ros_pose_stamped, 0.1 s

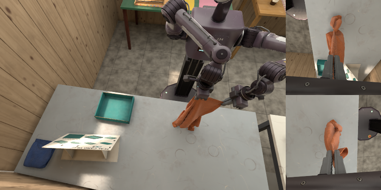R 501 -67 493, -1 0 -100, -100 -1 1, 5. L 484 94 436, 1 -40 -92, 100 1 0, 2. Base. Camera 924 -258 1231, -46 -11 -88, -18 98 -3
right_pose: {position: {x: 0.5007, y: -0.0672, z: 0.4934}, orientation: {x: 0.712, y: -0.703, z: -0.001, w: 0.004}}
right_gripper: {position: 0.0047}
left_pose: {position: {x: 0.4842, y: 0.0936, z: 0.4362}, orientation: {x: 0.689, y: 0.696, z: -0.142, w: 0.144}}
left_gripper: {position: 0.0025}
base: {forward: 0.0000, left: 0.0000, turn_left: 0.000}

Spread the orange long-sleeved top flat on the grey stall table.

right_pose: {position: {x: 0.5005, y: -0.0675, z: 0.4938}, orientation: {x: 0.712, y: -0.702, z: -0.001, w: 0.003}}
right_gripper: {position: 0.0000}
left_pose: {position: {x: 0.4890, y: 0.1027, z: 0.4520}, orientation: {x: 0.697, y: 0.703, z: -0.099, w: 0.101}}
left_gripper: {position: 0.0000}
base: {forward: 0.0000, left: -0.0002, turn_left: 0.000}
